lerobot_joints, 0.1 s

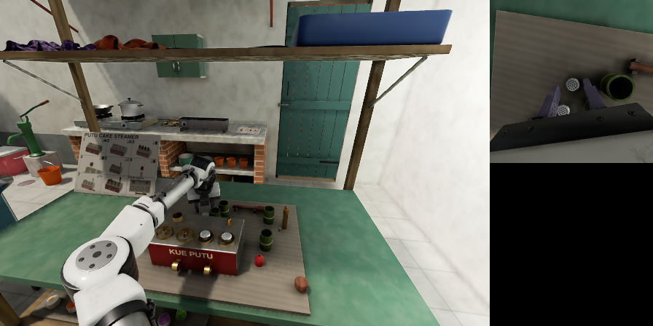R joints -71 98 90 71 -85 -77 143, 814 401 55, 28 20 -94, 57 -82 0, 45. Torso joints 533. Base. Head 20 24. Camera 257 32 539, 86 31 -41, 34 -94 0
{"j1.pos": -70.6, "j2.pos": 97.7, "j3.pos": 89.6, "j4.pos": 70.8, "j5.pos": -85.1, "j6.pos": -76.8, "j7.pos": 143.4, "grip.pos": 41, "t1.pos": 533.2, "forward.pos": 0.0, "left.pos": 0.0, "turn_left.pos": 0.0, "pan.pos": 20.1, "tilt.pos": 24.1}

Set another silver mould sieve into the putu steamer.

{"j1.pos": -70.7, "j2.pos": 97.1, "j3.pos": 89.9, "j4.pos": 71.0, "j5.pos": -84.6, "j6.pos": -76.3, "j7.pos": 143.3, "grip.pos": 41, "t1.pos": 533.2, "forward.pos": -0.1, "left.pos": -0.1, "turn_left.pos": 0.0, "pan.pos": 20.1, "tilt.pos": 24.1}
